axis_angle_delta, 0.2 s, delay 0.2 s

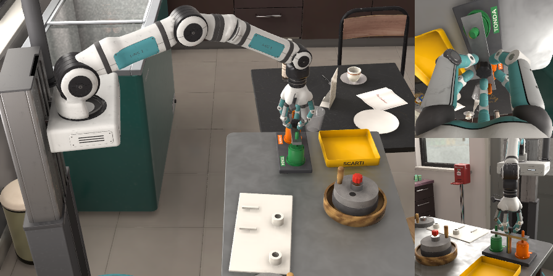R 754 155 142, 0 0 -100, -25 97 0, 43, tips 0 -29 147, 28 -9 146, 17 24 146, -18 24 147, -28 -9 147. Base. Camera 282 -1619 1340, 8 82 -57, 99 -12 -4

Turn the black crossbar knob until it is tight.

position: 0.0 -0.1 0.0; rotation: -0.01 0.00 1.00 49.3; gripper: 4.3; thumb: 0.0 -0.1 0.0; index: 0.1 0.0 0.0; middle: 0.0 0.1 0.0; ring: 0.0 -0.1 0.0; little: 0.0 0.0 0.0
base: 0.0 0.0 0.0
